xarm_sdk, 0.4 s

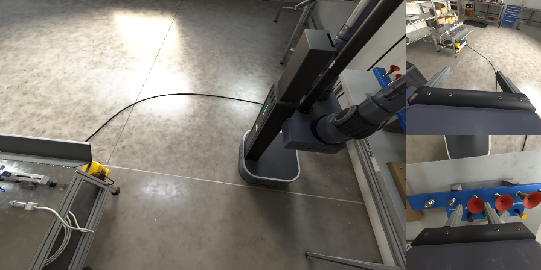R 405 6 149, 0 2 -100, 1 100 2, 52. L -169 476 297, -86 -32 -41, -35 94 0, 110. Base. Camera -504 -668 735, -7 49 -87, 99 14 0
right.set_servo_cartesian([405.1, 5.8, 149.1, 178.6, 0.2, 179.6])
right.set_gripper_position(401)
left.set_servo_cartesian([-169.2, 476.2, 296.6, -179.8, -65.9, -159.8])
left.set_gripper_position(850)
base.move(0.0, 0.0, 0.0)

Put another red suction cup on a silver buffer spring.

right.set_servo_cartesian([406.2, -81.7, 150.7, 178.6, 0.1, 179.6])
right.set_gripper_position(443)
left.set_servo_cartesian([-169.2, 475.6, 296.8, -179.9, -65.9, -159.8])
